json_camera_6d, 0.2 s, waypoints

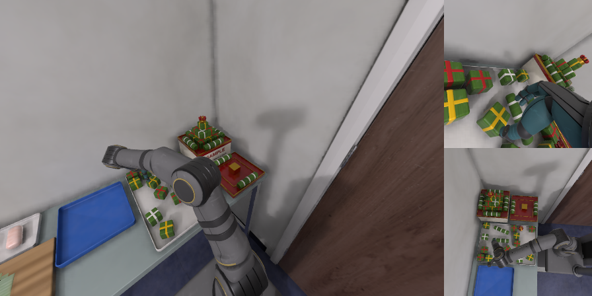R -305 118 662, 1 80 59, 36 -56 75, 53, tips 13 6 105, 18 72 105, 3 72 105. Base. Camera 560, 0 -80 -59
{"arm": {"position": [-0.305, 0.118, 0.662], "rotation": [-0.934, -0.208, 0.290, 0.357, -0.557, 0.750], "gripper": 0.053, "thumb": [0.013, 0.006, 0.105], "index": [0.018, 0.072, 0.105], "middle": [0.003, 0.072, 0.105]}, "base": [0.000, 0.000, 0.000]}

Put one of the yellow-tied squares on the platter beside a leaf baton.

{"arm": {"position": [-0.318, 0.124, 0.663], "rotation": [-0.919, -0.235, 0.316, 0.394, -0.544, 0.741], "gripper": 0.053, "thumb": [0.013, 0.006, 0.105], "index": [0.018, 0.072, 0.105], "middle": [0.003, 0.071, 0.105]}, "base": [0.000, 0.000, 0.000]}
